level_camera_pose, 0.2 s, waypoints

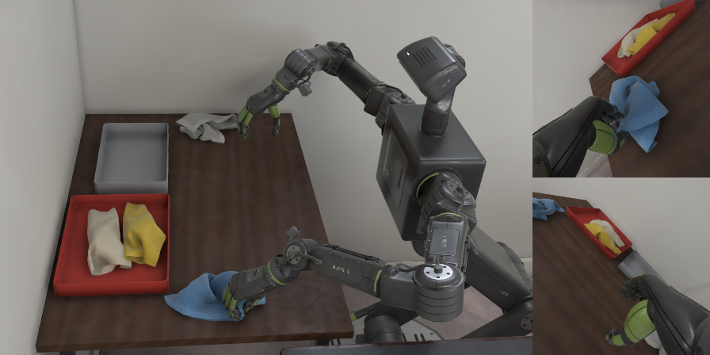R 37 969 1650, -1 100 1, -95 -1 -32, 69, tips 15 5 124, 21 89 125, 4 89 126, -13 90 121, -27 91 108. L 10 1113 1112, -8 100 1, 100 8 -6, 1, tips 17 -44 121, 22 -61 125, 3 -60 124, -13 -56 122, -28 -58 109. Base. Camera 1935, 3 56 83, 100 -6 0
R509742663499600501405499468069t500500500i500500500m500500500r500500500l500500500 L503778528492600501600508494001t500500500i500500500m500500500r500500500l500500500 B500500500

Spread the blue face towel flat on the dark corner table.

R509742663499600501405500468069m500499500 L503778528492600501600508494000t502476488i498519493m501509497r500501500l500501500
